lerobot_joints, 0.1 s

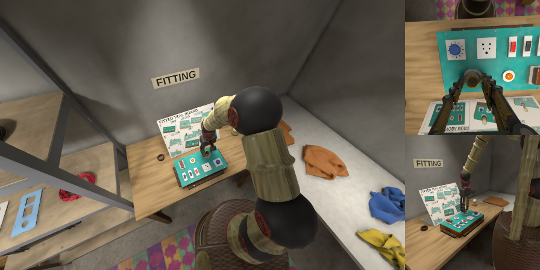R joints -14 10 37 101 0 32 -6, 506 118 100, 0 0 -100, -34 94 0, 48. Torso joints 267. Base. Camera 48 186 914, 59 -5 -80, -8 -100 0
{"j1.pos": -13.8, "j2.pos": 9.7, "j3.pos": 37.0, "j4.pos": 100.8, "j5.pos": 0.4, "j6.pos": 32.0, "j7.pos": -6.4, "grip.pos": 36, "t1.pos": 267.3, "forward.pos": 0.0, "left.pos": 0.0, "turn_left.pos": 0.0}

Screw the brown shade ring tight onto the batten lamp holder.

{"j1.pos": -15.1, "j2.pos": 8.0, "j3.pos": 35.8, "j4.pos": 101.2, "j5.pos": 0.0, "j6.pos": 34.3, "j7.pos": -5.5, "grip.pos": 36, "t1.pos": 267.4, "forward.pos": 0.1, "left.pos": 0.0, "turn_left.pos": 0.0}
